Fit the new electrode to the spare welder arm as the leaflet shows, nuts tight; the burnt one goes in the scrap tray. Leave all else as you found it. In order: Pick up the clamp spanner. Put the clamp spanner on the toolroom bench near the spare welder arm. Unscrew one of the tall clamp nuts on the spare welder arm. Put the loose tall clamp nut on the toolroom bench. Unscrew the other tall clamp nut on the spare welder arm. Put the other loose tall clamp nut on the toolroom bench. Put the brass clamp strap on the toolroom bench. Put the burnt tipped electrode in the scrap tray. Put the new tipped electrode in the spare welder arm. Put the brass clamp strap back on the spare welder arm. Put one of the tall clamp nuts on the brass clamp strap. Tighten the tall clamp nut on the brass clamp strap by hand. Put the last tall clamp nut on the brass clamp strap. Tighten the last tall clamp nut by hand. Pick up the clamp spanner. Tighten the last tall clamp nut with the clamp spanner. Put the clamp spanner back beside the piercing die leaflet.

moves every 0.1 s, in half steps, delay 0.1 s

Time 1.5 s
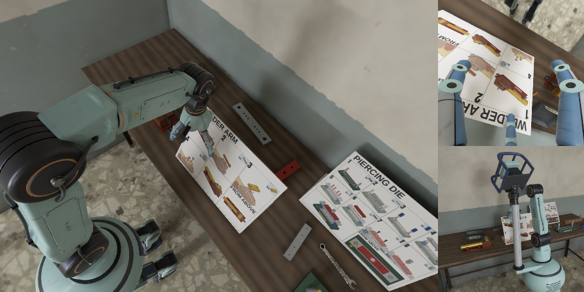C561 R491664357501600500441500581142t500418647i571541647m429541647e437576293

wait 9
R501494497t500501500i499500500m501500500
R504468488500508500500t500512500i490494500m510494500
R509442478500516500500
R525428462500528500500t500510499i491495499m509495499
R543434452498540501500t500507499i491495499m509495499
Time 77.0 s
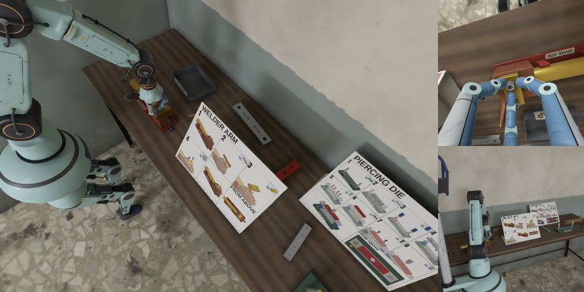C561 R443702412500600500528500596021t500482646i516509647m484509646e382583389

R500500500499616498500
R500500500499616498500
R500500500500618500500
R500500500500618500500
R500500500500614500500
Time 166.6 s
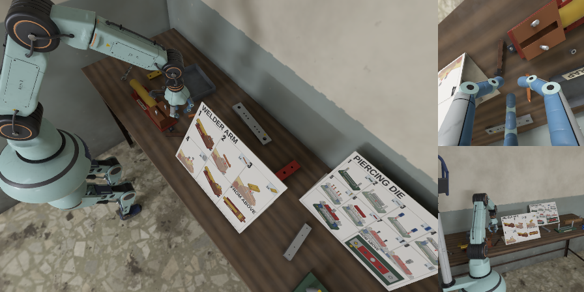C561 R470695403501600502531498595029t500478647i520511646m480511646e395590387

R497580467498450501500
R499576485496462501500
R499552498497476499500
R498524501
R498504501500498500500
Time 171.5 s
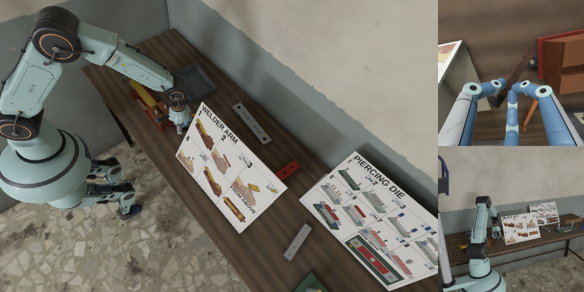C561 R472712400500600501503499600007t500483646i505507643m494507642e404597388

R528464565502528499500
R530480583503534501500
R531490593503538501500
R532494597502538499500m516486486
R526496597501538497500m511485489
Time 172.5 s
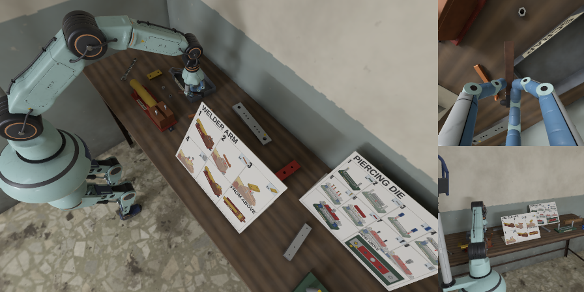C561 R483706446502600503561496579009t500483646i511504644m503508638e409611406

R495502599503534497500
R496502594502532499500
R495502580502526499500
R497502560503520497500
R498500532
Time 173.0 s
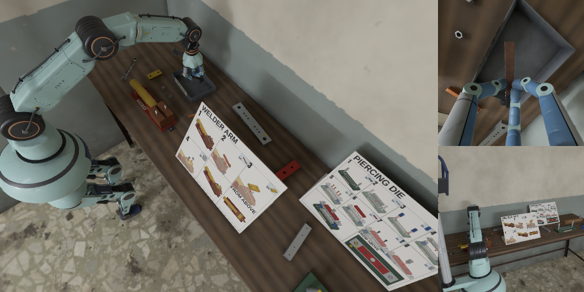C561 R482707471505600504581494558009t500483646i511504644m503508638e410624419

R497498511502504499500
Ri475491482
hold
hold
hold
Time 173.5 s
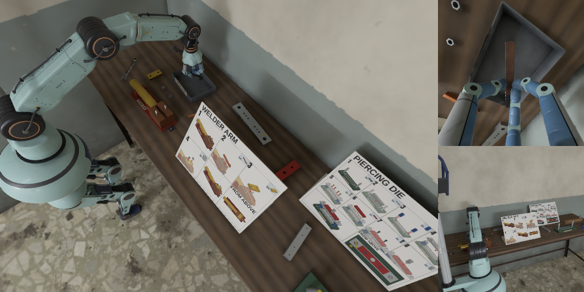C561 R481707473506600504582493556009t500484646i511505644m502508639e410624420

hold
R500522500
R500544500500502500500
R498554501
R497550499500502500500
R497542499i475492482
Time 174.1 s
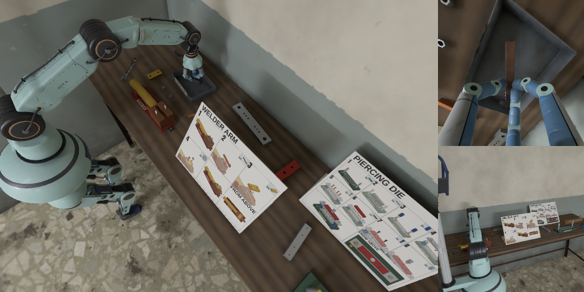C561 R481716473506600504583493555008t500484646i511505644m502508639e411628421

R500530500
R500524500
R500522500
R500514500
hold
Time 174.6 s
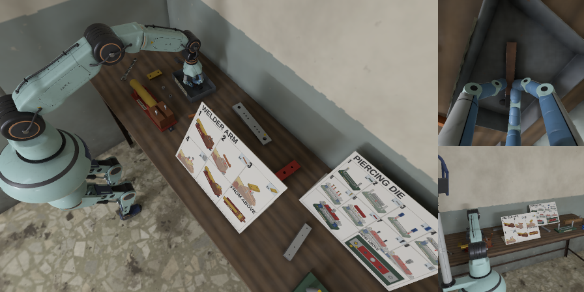C561 R481724473506600504583493555008t500484645i511505644m502509639e412631422

Rt501520489i474491482
hold
R500500500
hold
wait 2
R500498500
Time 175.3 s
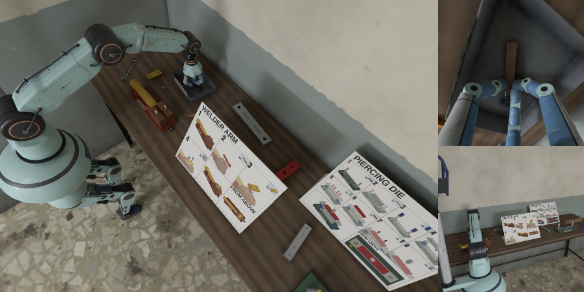C561 R481724473506600504583493555008t500484646i510505644m502509639e412631422

hold
hold
Ri475491482m507485491
Rt500519490i477490482m508488491
R500500500t500509496i489496493m502494496
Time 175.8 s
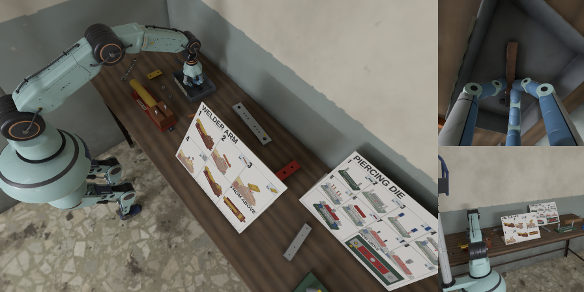C561 R481724473506600504583493555008t500484646i510506644m502509639e412631422

Rt500499500i503500501m498500500
Rt500498500i505501501m495501500
Rt500497500i505500501m495501501
Ri503500500
Rm498500501
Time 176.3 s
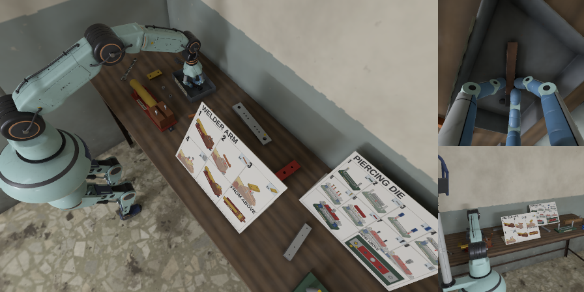C561 R481724473506600504583493555015t500480646i515506645m498511638e412631422

Ri500500499m499500501
Rt500501500i499500500m500500501
hold
Ri499501500m501500502
hold
R500488500
R500464500498500501500i499500500m500499501
R500442500499496503500m500499500
R500430500499490503500t500499500i502502501m491500503
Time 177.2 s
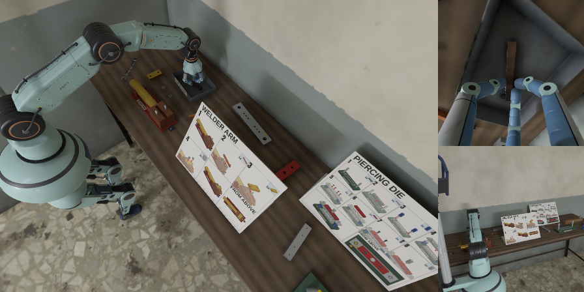C561 R481717473505600504583494556014t500481646i514507645m499511640e411629421

R510440480499470503500t500498500i503503501m487500504
R521458449499446503500i504503502m486501505
R531478422499434503500m490501503
R537492410497432503500m494500502
R539500407496432501500
